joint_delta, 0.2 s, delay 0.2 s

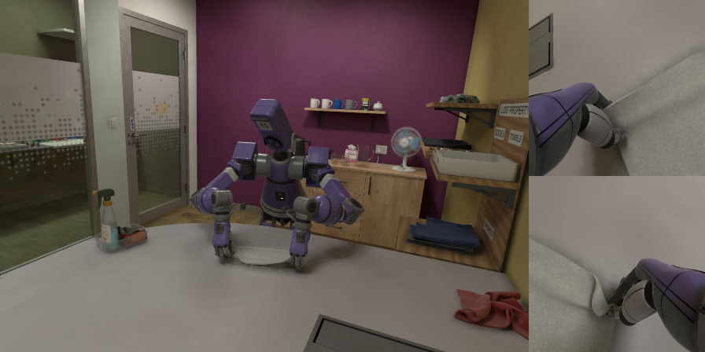R joints 91 31 -47 90 54 -96 46, 571 -124 27, -39 14 -91, 92 -1 -40, 2, tips 14 39 124, 21 56 126, 4 56 125, -13 55 122. L joints 95 33 -54 91 56 -96 44, 566 136 27, -40 -3 -91, -91 3 40, 0, tips 17 -42 123, 22 -58 126, 4 -55 125, -12 -56 121. Torso joints 283. Base. Camera 1699 204 617, -96 -17 -22, -19 98 4

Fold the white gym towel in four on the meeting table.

R478521485574429533531512t501493501i500504500m500505500r500506500 L478536487581442554545515t498510501i498497499m500494501r500494500 B500500500
